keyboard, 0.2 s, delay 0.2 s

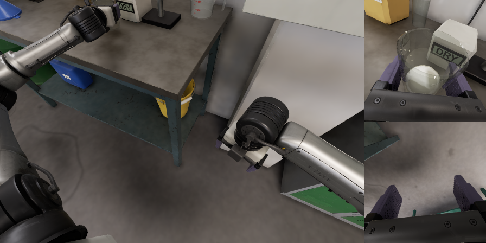R 154 436 163, 0 100 0, 74 0 -67, 94. L -281 288 660, -1 20 98, 100 0 1, 72. Base. Camera 1004, 0 85 53, 100 0 0

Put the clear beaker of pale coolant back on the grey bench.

L> f5 w1 x7
